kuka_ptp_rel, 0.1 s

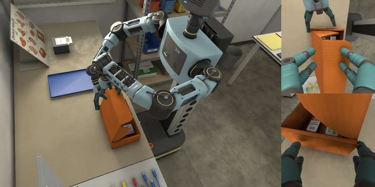R joints 57 36 -87 74 124 -54 0, 464 -49 798, -16 75 -64, 98 20 0, 112, tips 18 -66 131, 19 66 131, -19 66 131, -19 -66 131. L joints 90 17 -86 82 98 -98 65, 462 27 1000, -17 0 -99, -99 2 17, 52, tips 19 34 131, 19 -35 131, -19 -34 131, -19 34 131. Torso joints 707. Base. Camera 658 612 1794, -34 -52 -78, -91 40 13

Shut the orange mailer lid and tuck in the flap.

L: PTP_REL {A1 -0.81, A2 1.07, A3 -0.51, A4 3.09, A5 -0.94, A6 1.16, A7 1.85}
L: GRIP(53.5)
